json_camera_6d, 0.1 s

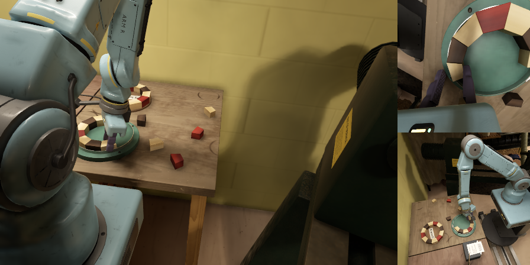R -244 14 758, -31 83 47, -40 -56 73, 35. Camera 513, 8 -81 -58
{"arm": {"position": [-0.244, 0.014, 0.758], "rotation": [-0.862, -0.041, -0.505, -0.399, -0.558, 0.727], "gripper": 0.035}}

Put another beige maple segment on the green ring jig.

{"arm": {"position": [-0.225, -0.003, 0.756], "rotation": [-0.848, 0.008, -0.530, -0.446, -0.549, 0.707], "gripper": 0.035}}
